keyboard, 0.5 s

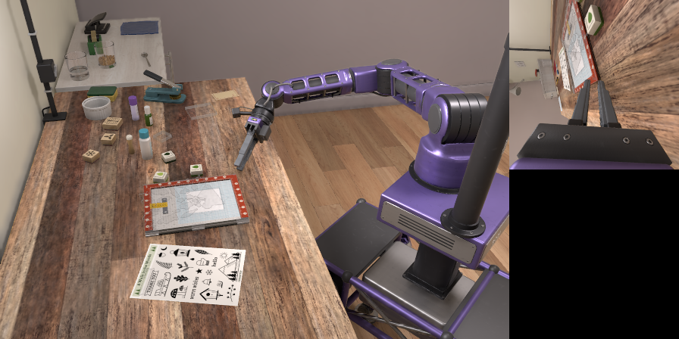R -40 765 1091, -39 51 -76, 24 86 46, 14. Camera 795, 0 58 81, 100 0 0

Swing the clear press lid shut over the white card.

> d22 r68 w44 z16
